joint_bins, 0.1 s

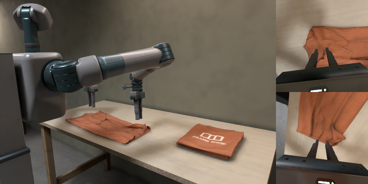R joints 102 30 -118 102 -80 76 -36, 571 -180 104, -11 -13 -99, 96 23 -14, 31. L joints 93 52 -104 100 90 -78 -133, 607 336 101, 0 0 -100, -1 -100 0, 34. Torso joints 707. Base. Camera -356 -938 503, 76 62 -19, 63 -78 -3

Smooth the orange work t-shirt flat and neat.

125 118 130 107 135 139 107 61 128 128 128 128 128 128 128 68 128 128 128 128
